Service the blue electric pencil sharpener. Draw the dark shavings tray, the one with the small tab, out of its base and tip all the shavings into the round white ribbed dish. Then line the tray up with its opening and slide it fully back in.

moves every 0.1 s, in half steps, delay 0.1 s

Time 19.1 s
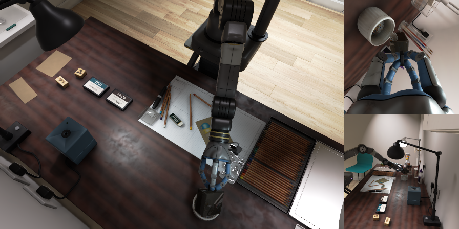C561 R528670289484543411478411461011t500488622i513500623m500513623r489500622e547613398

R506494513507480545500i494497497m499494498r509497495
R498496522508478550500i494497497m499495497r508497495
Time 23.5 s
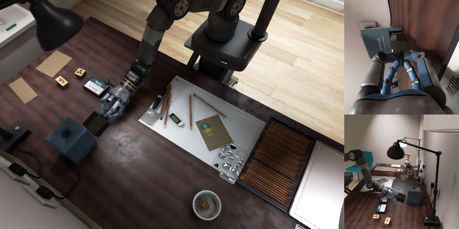C561 R436693362439532427569567472011t500489622i512500622m500513622r489500622e502619424

R496496500498500499500i494497498m499494498r508497496
R491498499i494497498m499495498r508497496
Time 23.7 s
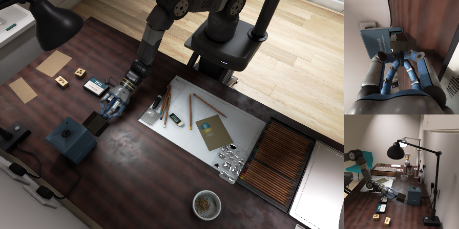C561 R436693362439532427569567472011t500489622i512500622m500513623r489500622e502619424

R492500497498500499500i494497497m499495497r508497496
R493500496i493497497m499494497r508497496
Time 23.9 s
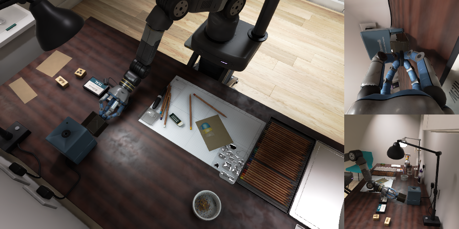C561 R434693361439532427569566471011t500489622i513500623m500513623r489500622e502619424

R496500495i493497497m499494497r508497496
R498500496497500501500i494497497m499495498r508497496
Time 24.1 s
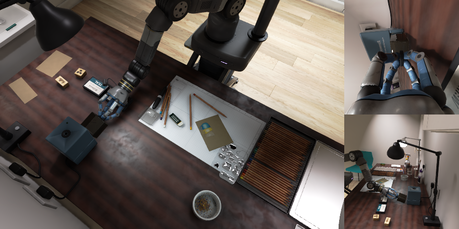C561 R434693361439532427569566471011t500489622i512500623m500513622r489500622e501620424

R500496496496500502500i494497497m499495498r508497496
R503496495495500504500i494497497m499495498r508497496
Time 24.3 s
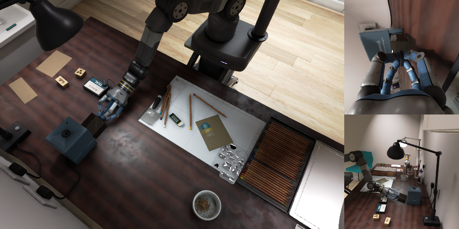C561 R434694360439531427569566471011t500489622i512500623m500513622r489500622e501621423

R505496496494500506500i494497497m499494498r508497496
R503496495494500506500i494497497m499494498r508497496
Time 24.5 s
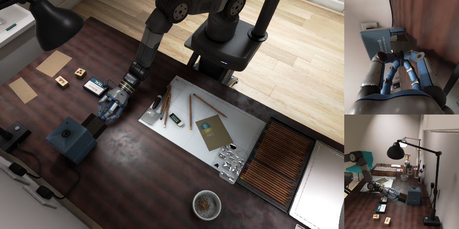C561 R434693360439529426568566470011t500489622i512500623m500513623r489500622e501621423

R500498496i494497497m499494498r508497496
R498498496i494497497m499495497r508497496
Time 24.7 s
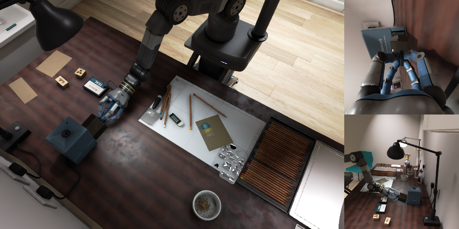C561 R434693359438526426567567468011t500488622i512500622m500513623r488500622e501622422

R495498497500498500500i494497498r508497496
R493498496500496500500i494497498m499495498r508497496
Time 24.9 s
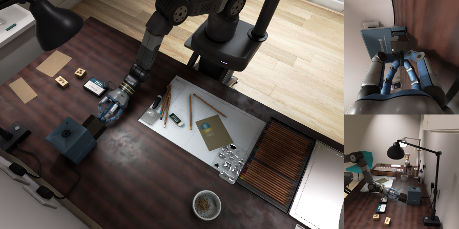C561 R434693358439526426567567468011t500488622i512500622m500513623r488500622e501623422

R490500496502494497500i494497498m499495498r508497496
R489504498506492494500i494497497m499495498r508497496
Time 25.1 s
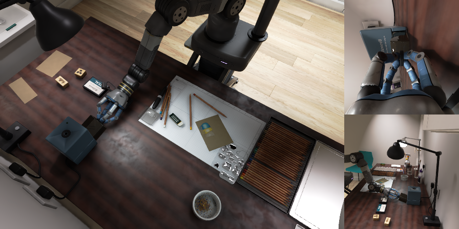C561 R433693357440527425568567470011t500488622i512500623m500513623r489500622e501624422

R487506499506490494500i494497497m499494498r508497496
R487506499506488494500i494497497m499494498r508497496
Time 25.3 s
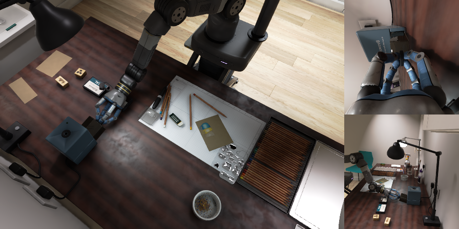C561 R431694357443530423570566474011t500488622i512500623m500513623r489500622e500624423

R487504501508490495500i494497497m499494497r508497496
R490504501505492496500i493497497m499494497r508497496
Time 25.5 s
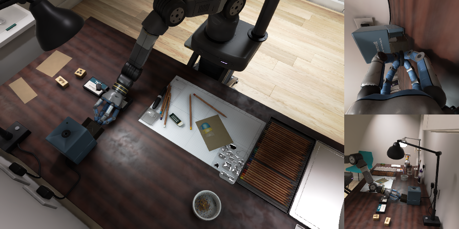C561 R430695357447533422572565479011t500489622i513500623m500513623r488500622e499626424

R494502501i493497497m499493497r508497496
Ri493497496r507497496
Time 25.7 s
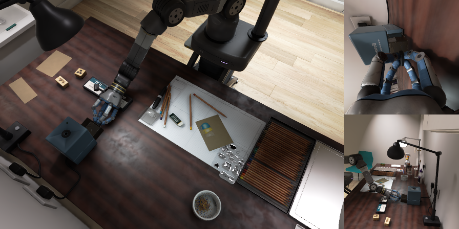C561 R429696357450535421574565481011t500489621i513500623m500514623r488500622e498627425

R500498500502500501500t500505497i492497496m499493496r508497496
Ri492497496m499493496r508497496
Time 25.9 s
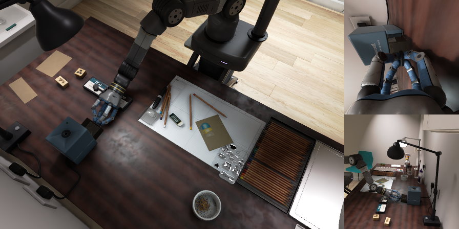C561 R429696357450535421574565482011t500489621i513500623m500514623r488500622e498627425

Ri493497496m499493496r508497496
Ri493497497r508497497
R498500499501500498500t500506497i491497496m499491496r509497496
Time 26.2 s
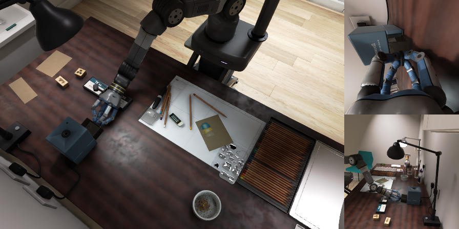C561 R429696356450535421574565482011t500489621i513500623m500514623r488500622e498627425

R496502495504500498500t500505498i492498497m499492497r507497497
R493504489508500495500i492498496m499492496r508497496
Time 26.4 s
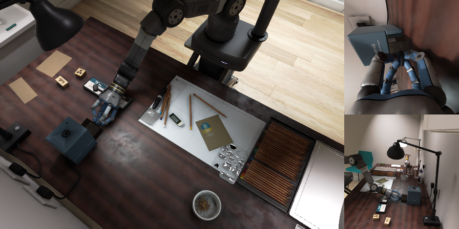C561 R429696356450535421574565482011t500489621i513500623m500514623r488500622e498627425

R489504484508500495500i491498496m499491496r508497496
R487504480507500497500t500504498i492498496m499491496r508497497
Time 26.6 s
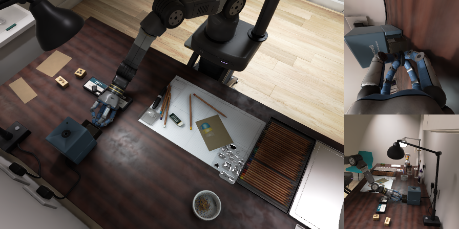C561 R428697355451538422575564484012t500489621i513500623m500514624r488500622e498628425

R487504480505500496500i491498495m499490495r508497496
R486502477504500498500t500505498i489498494m499488494r509497496
